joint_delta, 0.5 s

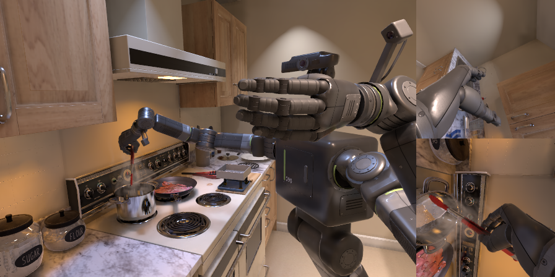R joints 89 50 -62 68 32 -91 -8, 580 -541 328, -16 -69 -70, 99 -10 -12, 5, tips 16 33 123, 21 55 125, 4 53 123, -12 51 120, -26 49 108. L joints 47 63 18 132 50 -82 131, 395 371 578, 83 -53 17, -55 -83 11, 96, tips 15 12 123, 21 -106 124, 4 -106 125, -13 -107 122, -28 -104 102. Torso joints 392. Base. Camera 550 687 567, -26 -95 -16, -96 27 -4

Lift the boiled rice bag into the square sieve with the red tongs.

R500500500500500500500495t500542476i497473485m501484490r501496498l501499500 L500500500500500500500500 B500500500
